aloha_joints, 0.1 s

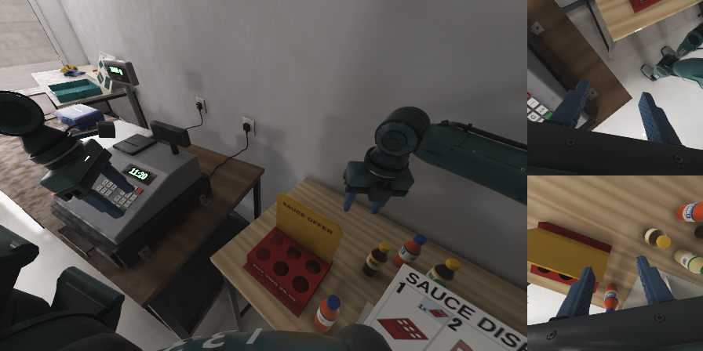R joints 87 22 -84 92 80 -91 54, 495 -48 265, 14 2 -99, 26 -97 1, 51. L joints 96 115 -87 124 107 -85 -47, 276 429 306, 20 -28 -94, -84 -54 -1, 61. Torso joints 489. Base. Camera 108 33 627, 71 30 -64, 39 -92 0
[1.681, 2.000, -1.512, 2.173, 1.867, -1.477, -0.816, 0.56, 1.511, 0.380, -1.474, 1.603, 1.398, -1.581, 0.951, 0.47, 0.489, 0.000, 0.000, 0.000]

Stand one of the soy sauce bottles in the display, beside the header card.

[1.681, 1.999, -1.512, 2.174, 1.867, -1.477, -0.814, 0.56, 1.501, 0.471, -1.468, 1.676, 1.338, -1.608, 1.260, 0.47, 0.489, 0.000, 0.000, 0.000]
